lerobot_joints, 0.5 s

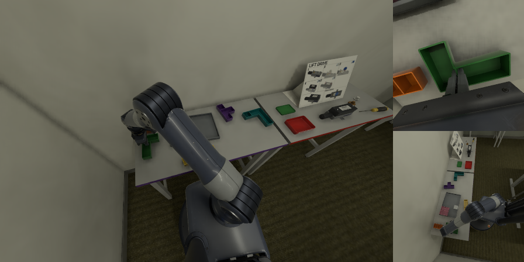R joints -46 57 69 0 53 129, 440 389 27, 0 0 -100, -99 -11 0, 2. Torso joints 547. Base. Camera 13 146 712, 57 -8 -82, -13 -99 0
{"j1.pos": -45.6, "j2.pos": 57.1, "j3.pos": 69.4, "j4.pos": 0.1, "j5.pos": 53.5, "j6.pos": 129.2, "grip.pos": 2, "t1.pos": 547.0, "forward.pos": 0.0, "left.pos": 0.0, "turn_left.pos": 0.0}

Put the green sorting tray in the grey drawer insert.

{"j1.pos": -43.7, "j2.pos": 50.6, "j3.pos": 70.7, "j4.pos": 0.0, "j5.pos": 58.7, "j6.pos": 121.7, "grip.pos": 0, "t1.pos": 547.1, "forward.pos": 0.1, "left.pos": 0.1, "turn_left.pos": 0.0}
